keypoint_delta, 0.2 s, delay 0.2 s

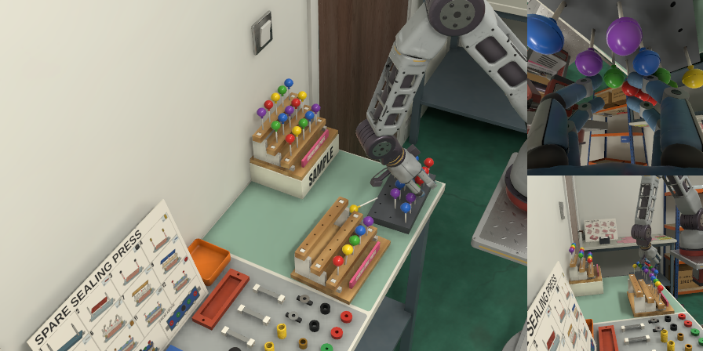R 327 1256 1302, 53 82 22, -38 0 92, 31, tips 18 -23 147, 18 24 147, -18 24 146, -18 -23 146. Base. Camera 1350, -4 68 73, 100 7 0

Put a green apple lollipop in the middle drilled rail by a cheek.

R500500500496500510504500491t500505500i500495500m500495500r500504500
